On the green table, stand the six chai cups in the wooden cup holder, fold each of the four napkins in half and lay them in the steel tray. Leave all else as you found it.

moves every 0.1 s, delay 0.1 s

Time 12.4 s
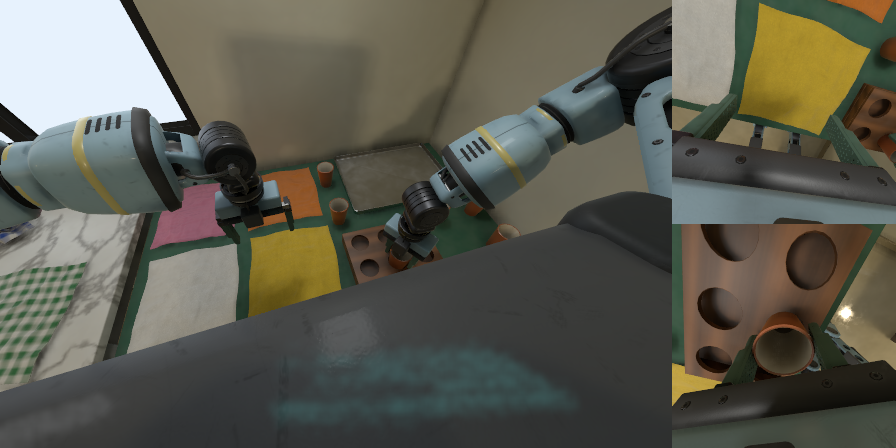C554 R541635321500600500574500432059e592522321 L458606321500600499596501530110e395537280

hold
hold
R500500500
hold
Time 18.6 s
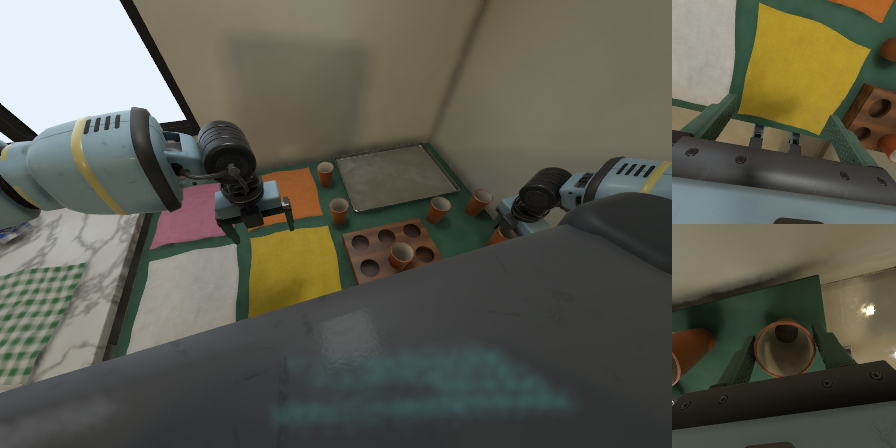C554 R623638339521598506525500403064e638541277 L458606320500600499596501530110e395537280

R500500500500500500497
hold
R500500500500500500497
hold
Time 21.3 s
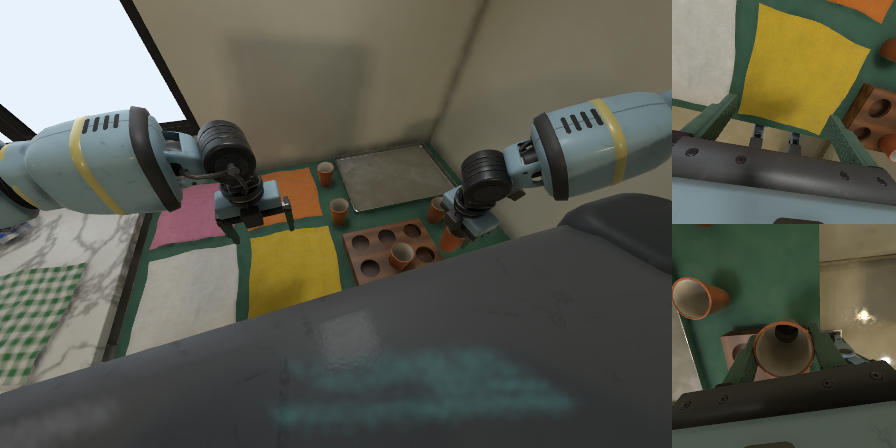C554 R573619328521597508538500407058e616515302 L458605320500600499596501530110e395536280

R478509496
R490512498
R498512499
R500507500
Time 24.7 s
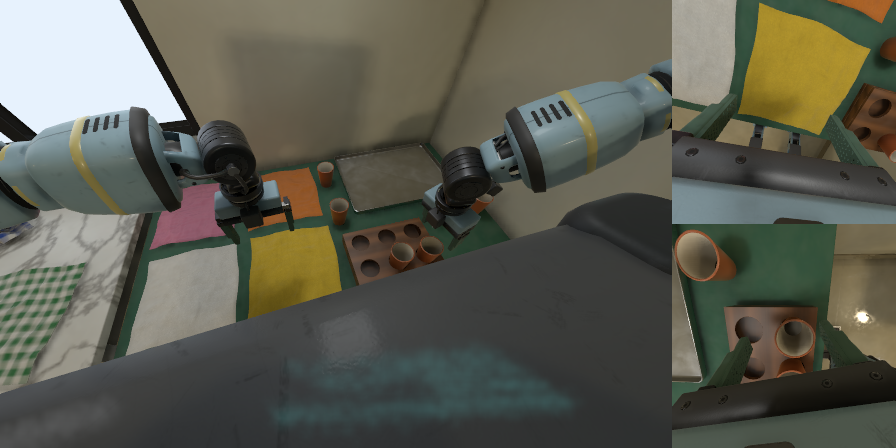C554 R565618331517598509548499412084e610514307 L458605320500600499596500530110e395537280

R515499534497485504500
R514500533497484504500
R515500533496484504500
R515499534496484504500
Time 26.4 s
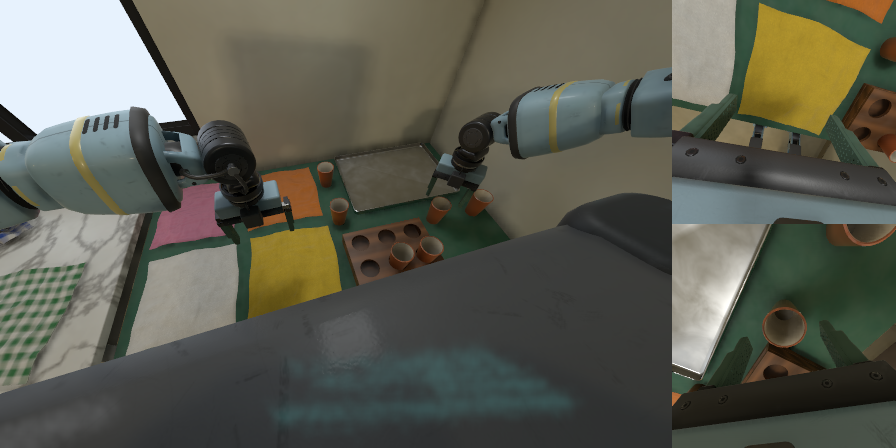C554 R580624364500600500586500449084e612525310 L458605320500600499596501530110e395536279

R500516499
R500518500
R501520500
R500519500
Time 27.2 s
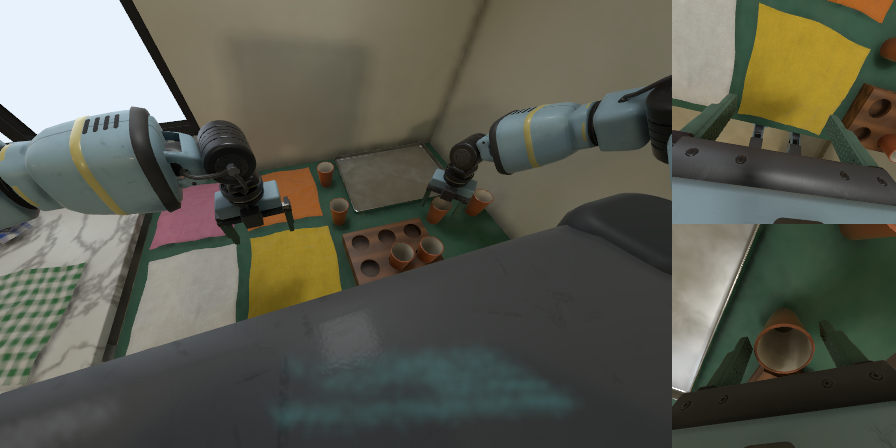C554 R580637364500600500586500449084e608531314 L458605320500600499596501530110e395536279

R500500500
hold
R500500500500500500497
hold
R500500500500500500497
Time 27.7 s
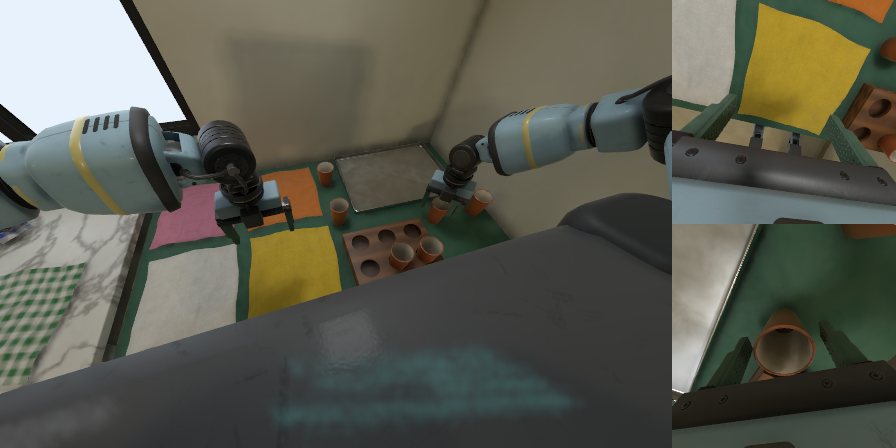C554 R580638364500600500586500449081e608531314 L458605320500600499596501530110e395536279

hold
R500500500500500500497
hold
R500500500500500500497
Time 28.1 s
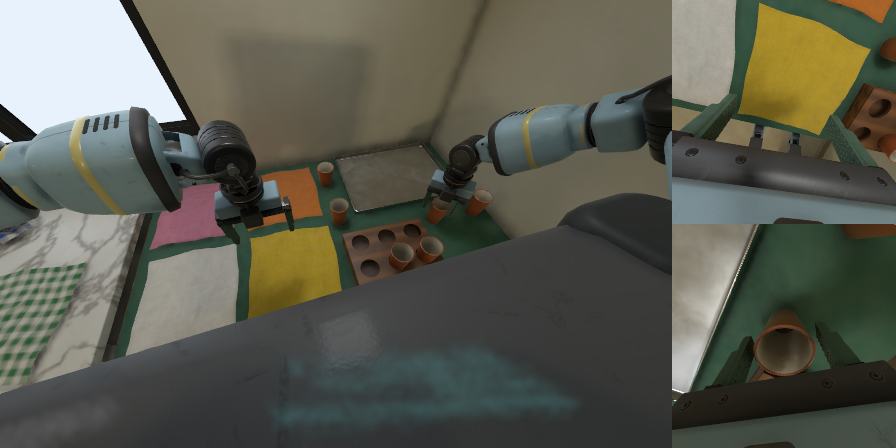C554 R580638364500600500586500449075e608531314 L458605320500600499596501530110e395537279

hold
R500500500500500500497
hold
R500500500500500500497
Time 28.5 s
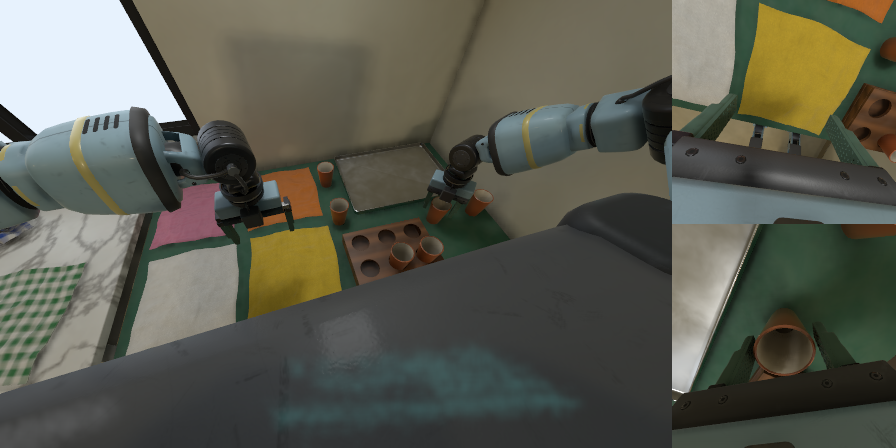C554 R580638364500600500586500449069e608531314 L458605320500600499596501530110e395537279

hold
R500500500500500500497
hold
R500500500500500500497
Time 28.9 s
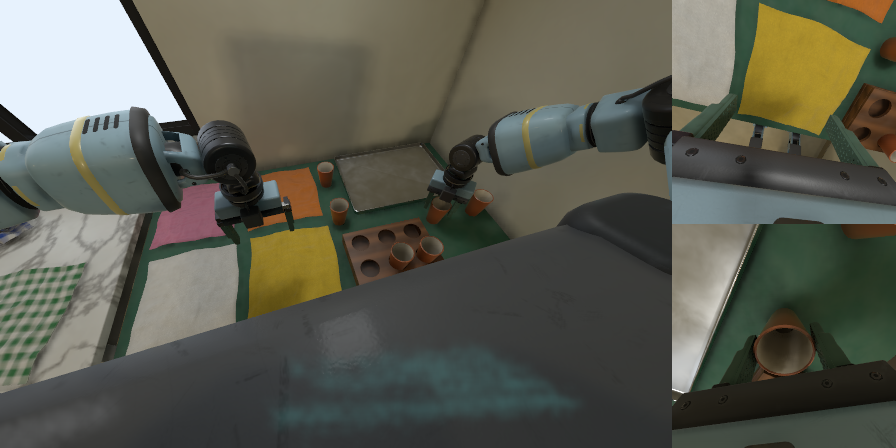C554 R580638364500600500586500449063e608531314 L458605320500600499596501530110e395537279

hold
R500500500500500500497
hold
R500500500500500500497
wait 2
R500494500
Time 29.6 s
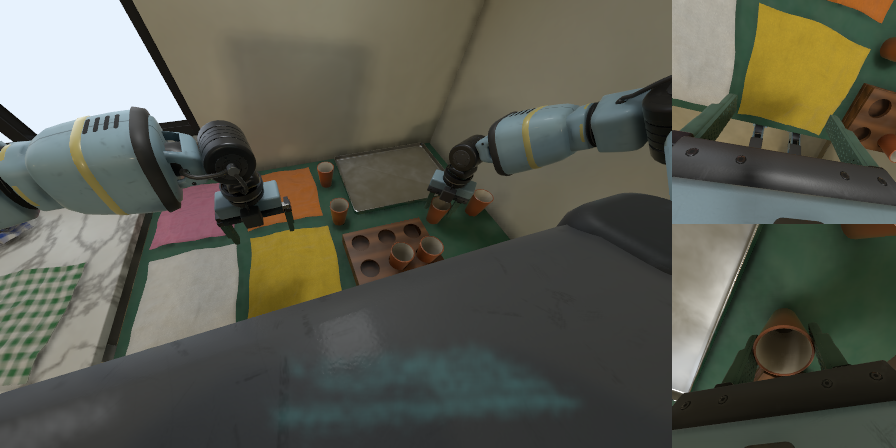C554 R580638364500600500586500449060e608531314 L458605320500600499596501530110e395537279

R500486500
R500476500
R500470500
R498469499
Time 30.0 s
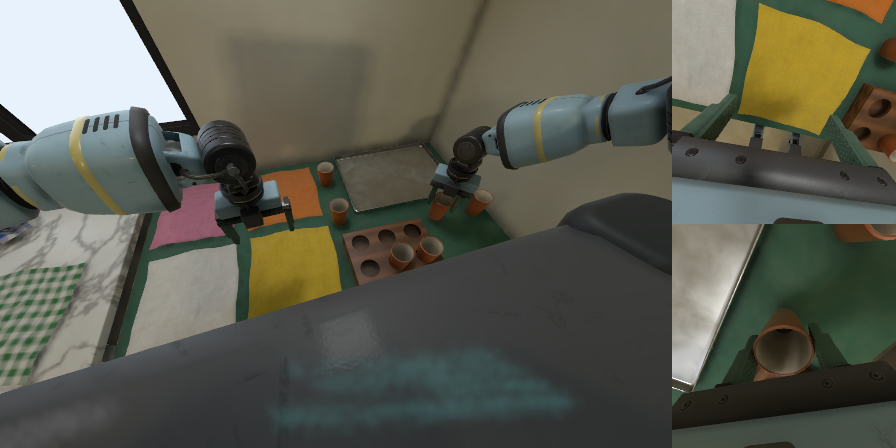C554 R580630364500600500586500449059e610528312 L458605320500600499596501530110e395536279

R494473497499500500500
R484480491
R474488486
R467495482
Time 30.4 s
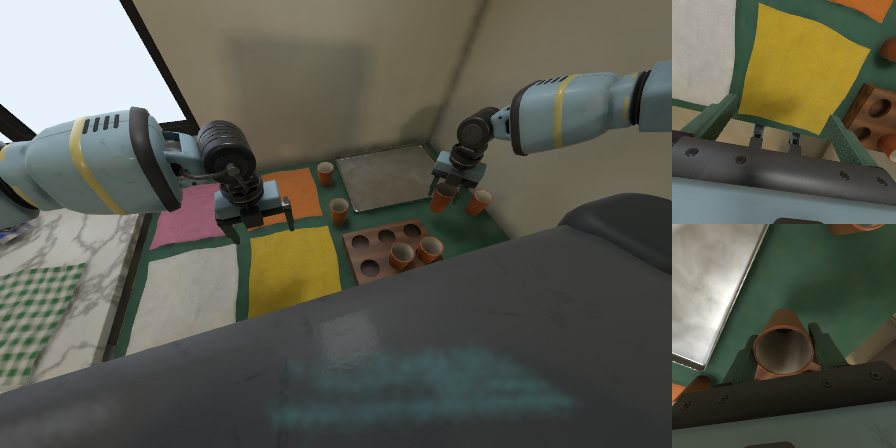C554 R577620362500600500586500449059e612522309 L458605320500600499596501530110e395536279

R463498480
R462499479
R462499479
R462499479
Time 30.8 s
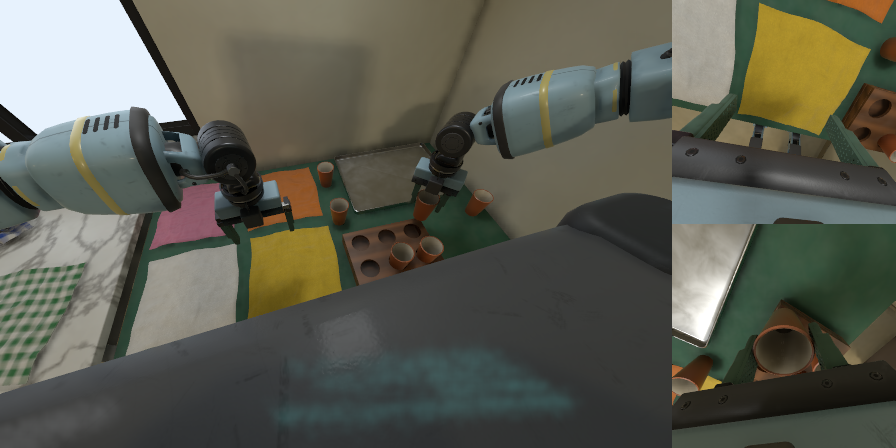C554 R560619353500600500586500449059e606518312 L458605320500600499596501530110e395537279

R462499479
R463499479
R465500480e482501509
R472504485e489509508
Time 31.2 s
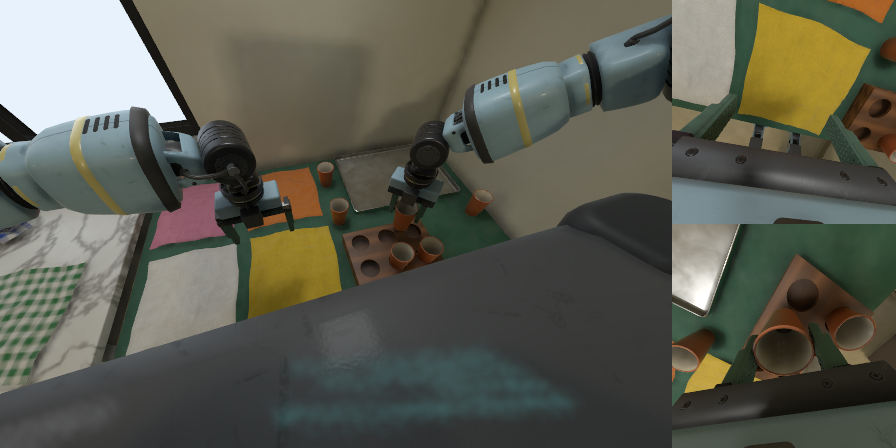C554 R543619344500600500586500450059e596514316 L458605320500600499596501530110e395537280

R482508490e491510507
R492513494
R497512498
R500507500
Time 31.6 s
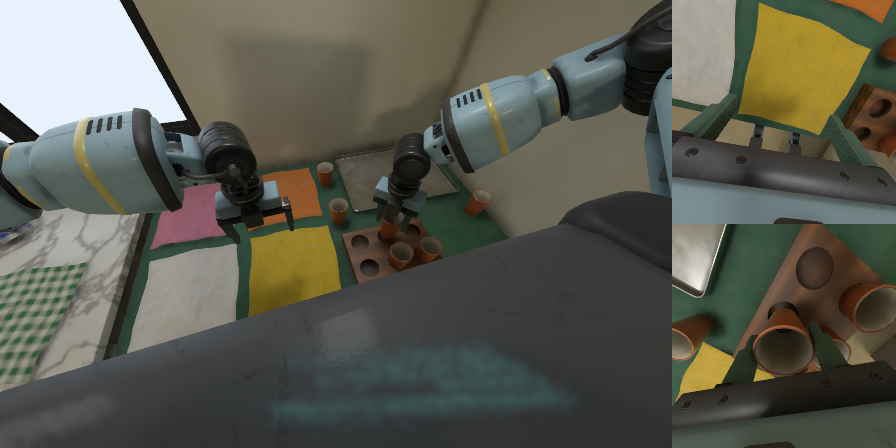C554 R536623341500600499586500449059e592518320 L458606321500600499596501530110e395537280

hold
hold
R500504501
R500510501
R500513500
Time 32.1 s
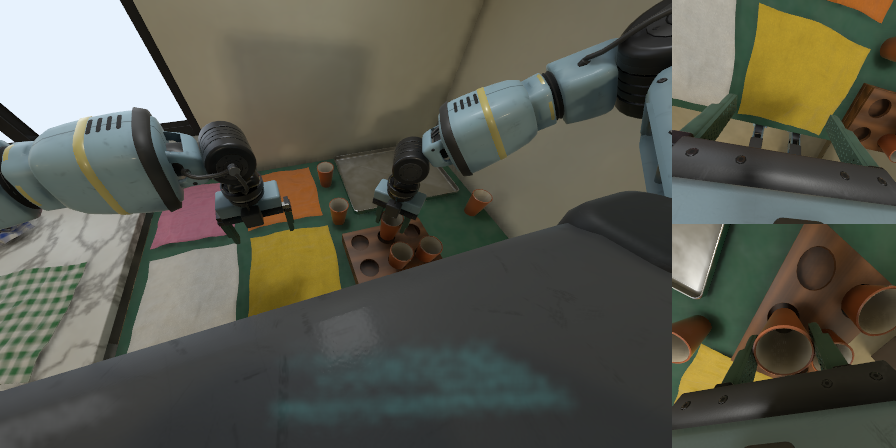C554 R536625341500600499586500449059e591520321 L458606321500600499596501530110e395537280

R500513500501500500500
R499513500
R499513500
R500511500
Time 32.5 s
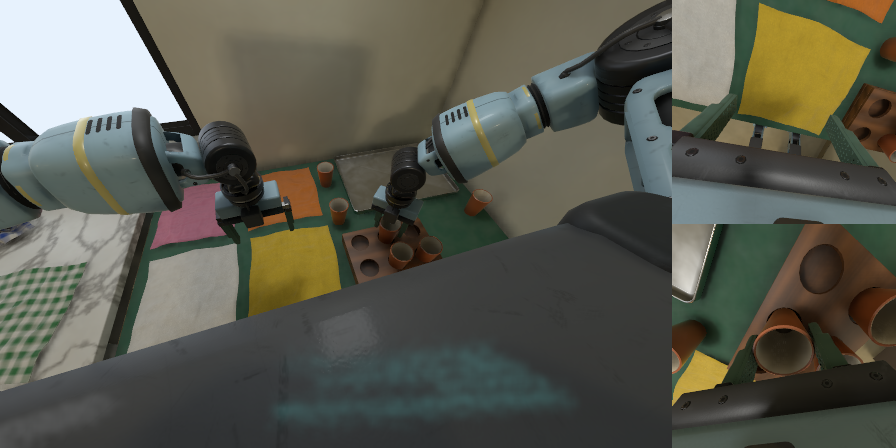C554 R536631341500600500586500450059e589523323 L458606321500600499596501530110e395537280

R500509500
R500506500
hold
hold
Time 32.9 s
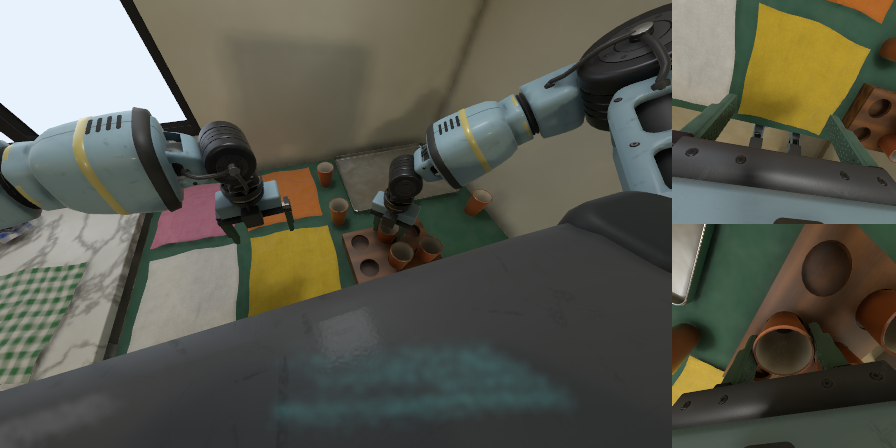C554 R536635341500600500586500450060e587525324 L458606321500600499596501530110e395537280

hold
R500501500500500500519
hold
hold
hold
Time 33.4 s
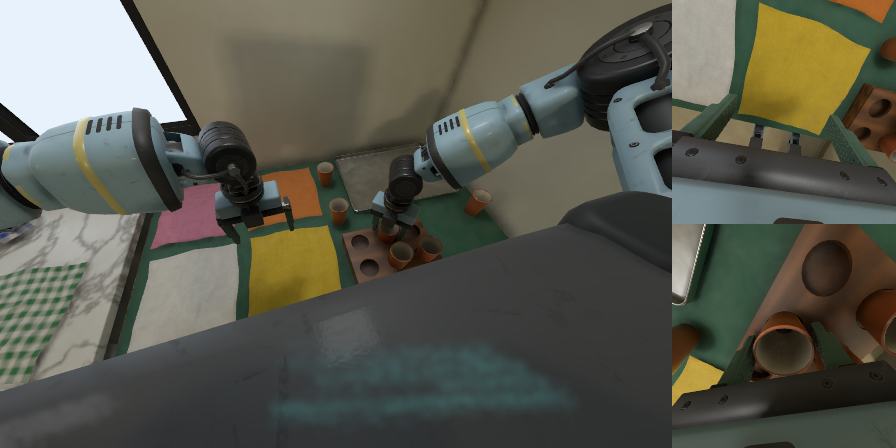C554 R536635341500600500586500450073e587525324 L458606321500600499596501530110e395537280

hold
hold
R500493500500500500503
R500485500
R500475500
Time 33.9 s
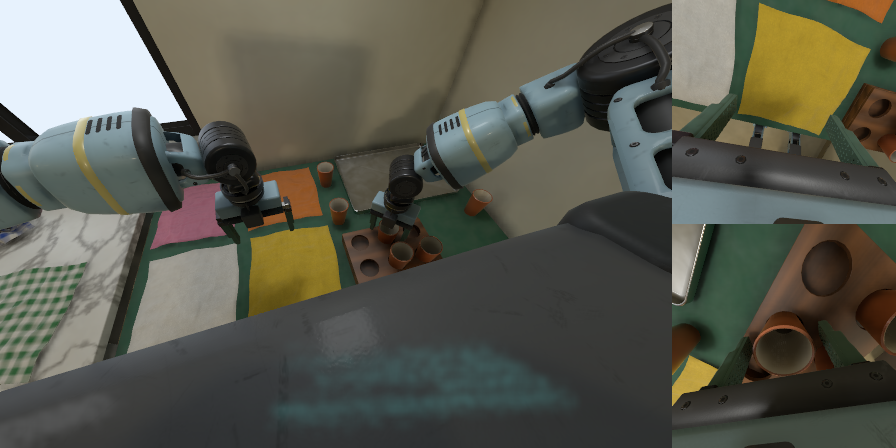C554 R536634341500600500586500450082e588524323 L458606321500600499596501530110e395537280

R501469500
R505469501500502500500
R510475504500504499500
R522484509501507498500
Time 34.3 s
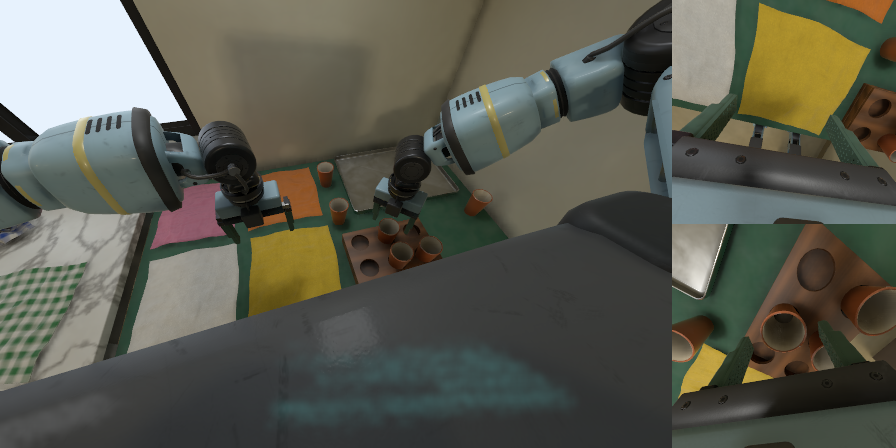C554 R537622341500600501586501449082e592518320 L458606321500600499596500530110e395537280

R534492514502511497500
R541498517502513497500
R542500519502513497500
R542500519502514497500
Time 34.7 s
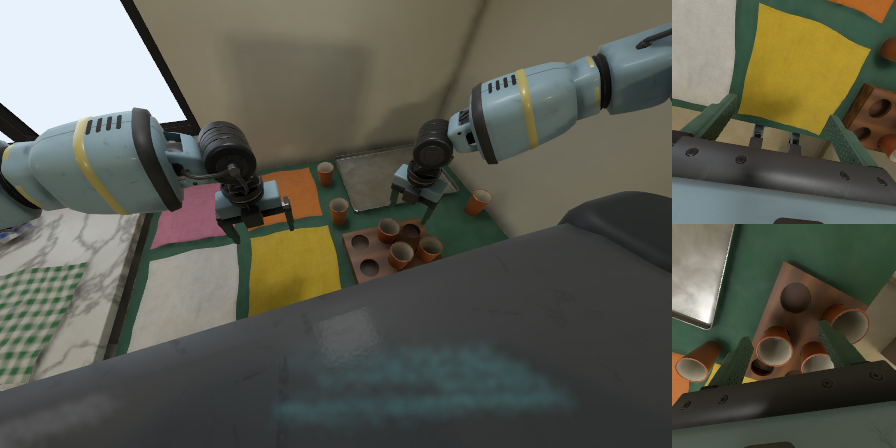C554 R550617347503600503577499437082e601515315 L458606321500600499596500530110e395537280

R543499518503514496500e521506488
R543499518503514496500e520506488
R543500518502514497500
R542500518502514497500
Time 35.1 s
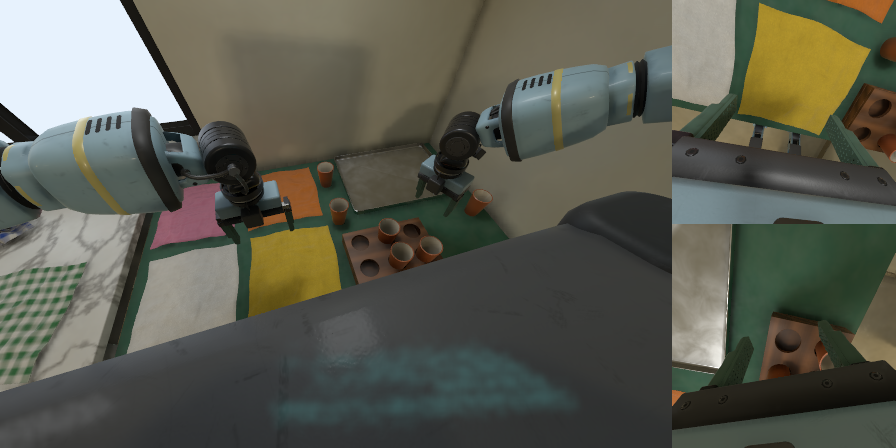C554 R568617354509599505563498422082e610517309 L458606320500600499596500530110e395537280

R542500518503514496500
R542499518503514496500
R542499518503513496500
R542500518502513496500
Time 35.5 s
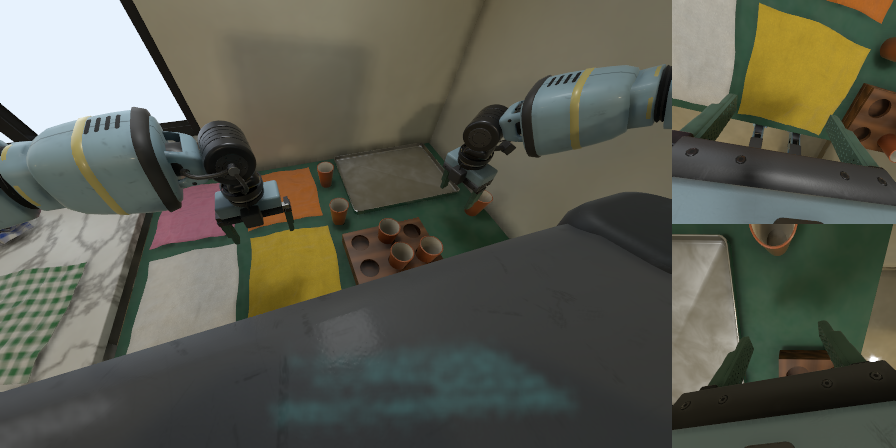C554 R585617361514599506547498412082e615519306 L458606320500600499596500530110e395537280

R541501517502512497500
R536504514502510498500
R530507511502506498500
R526511509501503499500
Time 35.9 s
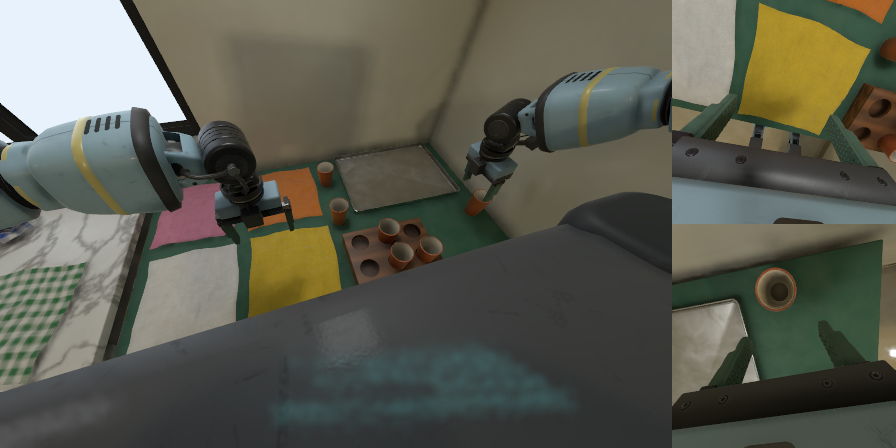C554 R604618369520598505528500404082e616522305 L458606320500600499596500530110e395537280

R523513508
R518512506
R513509504
R506505502
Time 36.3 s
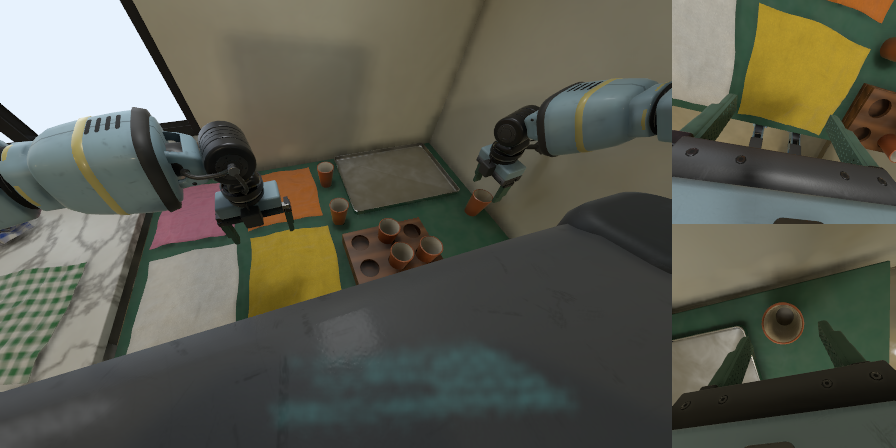C554 R615623372521598505525500403082e617526306 L458606320500600499596501530110e395537280

hold
hold
R501505501
R502511501500500499500
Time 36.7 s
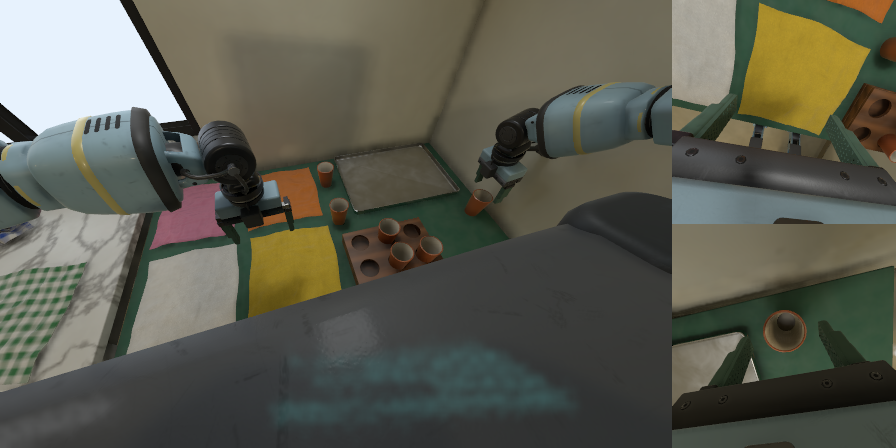C554 R616624373521598506525500403082e617527307 L458606320500600499596501530110e395537280

R503516501
R502519501
R502520500
R501520500
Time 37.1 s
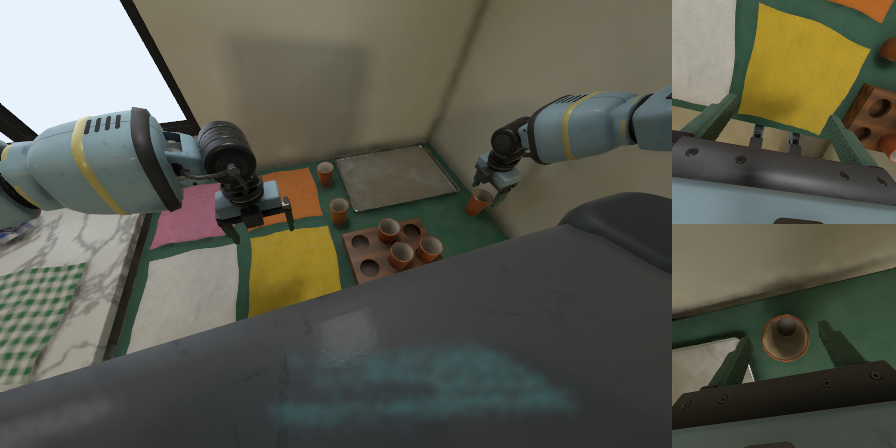C554 R617630373522598506525500403082e614531309 L458606320500600499596501530110e395537280

R500516500
R500512500
R500506501
hold
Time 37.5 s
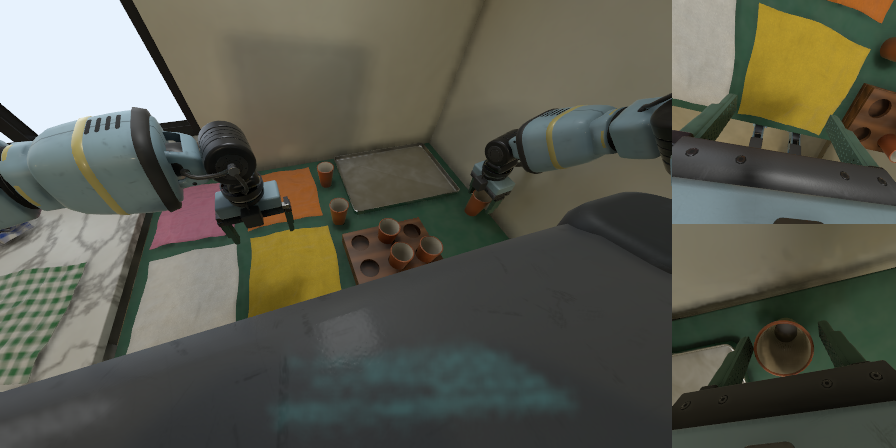C554 R617637373521598506525500403082e612534311 L458606320500600499596501530110e395537280

hold
hold
R500500499500500500497
hold
R500500500500500500497
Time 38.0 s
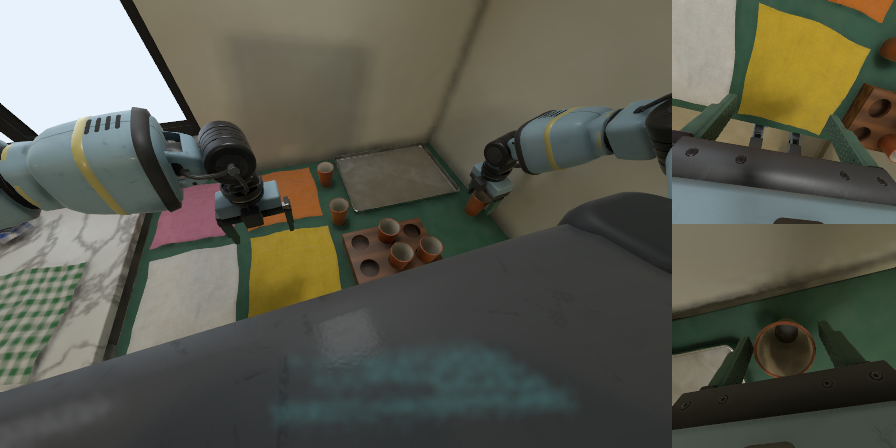C554 R617638373521598506525500403080e612535311 L458606320500600499596501530110e395537280

R500500500500500500497
R500500500500500500497
R500500500500500500497
R500500500500500500497
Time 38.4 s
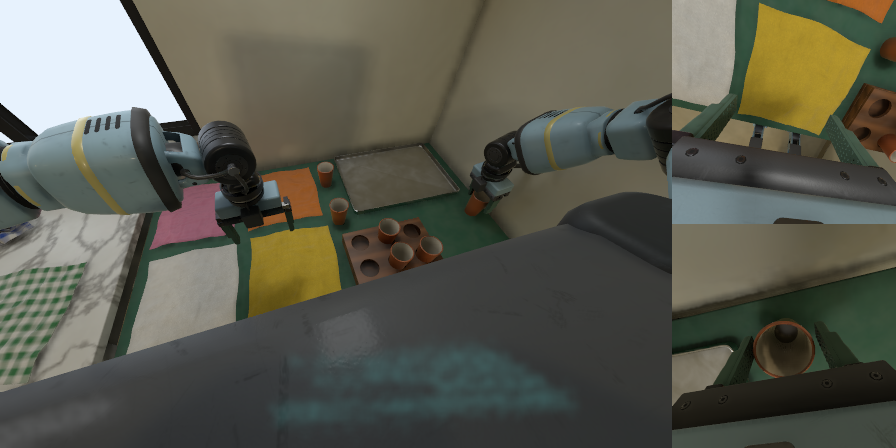C554 R617638373521598506525500403074e612535311 L458606320500600499596501530110e395537280

R500500500500500500497
R500500500500500500497
R500500500500500500497
R500500500500500500497
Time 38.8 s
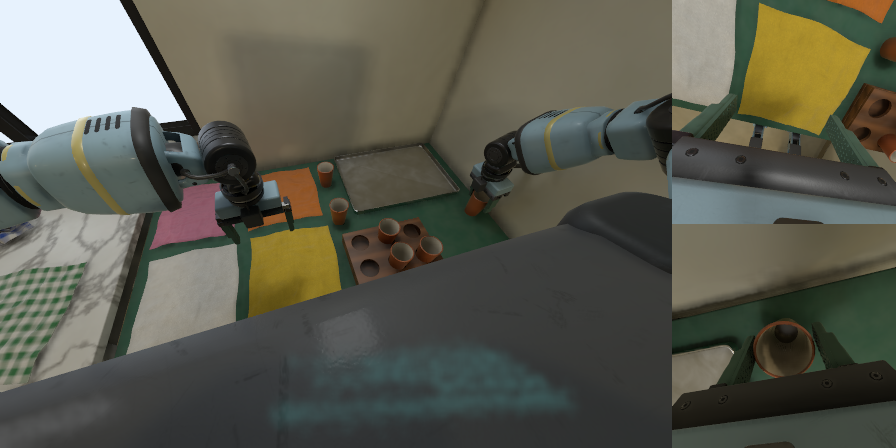C554 R617638373521598506525500403068e612535311 L458606320500600499596501530110e395537280

R500500500500500500497
R500500500500500500497
R500500500500500500497
R500500500500500500497
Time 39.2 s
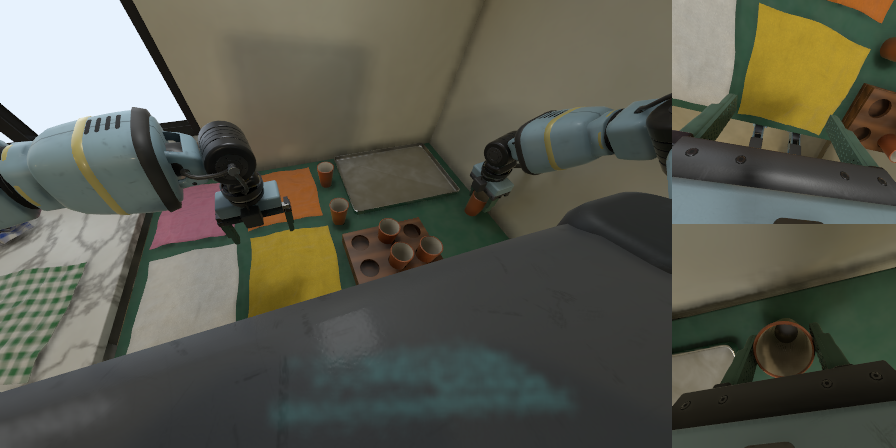C554 R617638373521598506525500403062e612535311 L458606320500600499596501530110e395537280

R500500500500500500497
hold
R500500500500500500497
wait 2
R500494500
R500486500
